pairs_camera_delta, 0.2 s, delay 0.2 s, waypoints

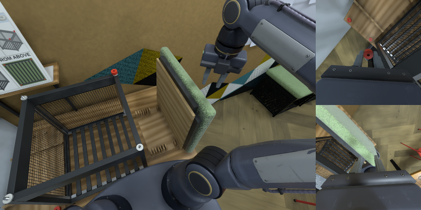R 182 -78 490, -1 55 83, 95 26 -16, 36. L -518 332 439, 0 58 82, 52 -70 49, 29. Base. Camera 881, 0 -58 -82

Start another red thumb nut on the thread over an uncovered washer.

R: position x=-1 y=+0 z=+0 | L: position x=+20 y=-64 z=-71 rotation rx=-0.3 ry=-9.6 rz=-13.4 grip=-6 | base forward=+0 left=+0 turn_left=+0.0
